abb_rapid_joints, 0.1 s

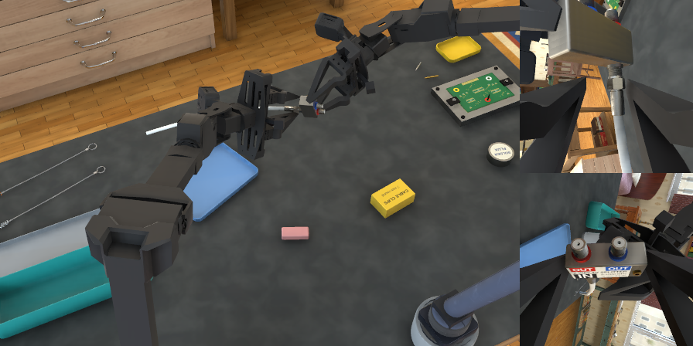R joints 39 25 84 78 55 -21, 397 9 204, -12 93 -35, -24 31 92, 54. L joints 38 16 101 89 36 -3, 423 37 189, 21 -90 -38, -29 31 -90, 30. Camera -284 455 1007, 57 -28 -77, -48 -88 -4
T_ROB_R: MoveAbsJ [38.6,25.0,84.3,78.0,55.2,-21.2], vmax, fine, tool0;
T_ROB_R: g_MoveTo 54.1;
T_ROB_L: MoveAbsJ [37.8,15.7,101.1,88.9,35.8,-3.2], vmax, fine, tool0;
T_ROB_L: g_MoveTo 30.5;

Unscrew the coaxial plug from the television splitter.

T_ROB_R: MoveAbsJ [37.3,27.6,88.1,93.6,60.7,-26.6], vmax, fine, tool0;
T_ROB_R: g_MoveTo 44.1;
T_ROB_L: MoveAbsJ [38.6,15.4,108.7,114.4,38.7,-32.7], vmax, fine, tool0;
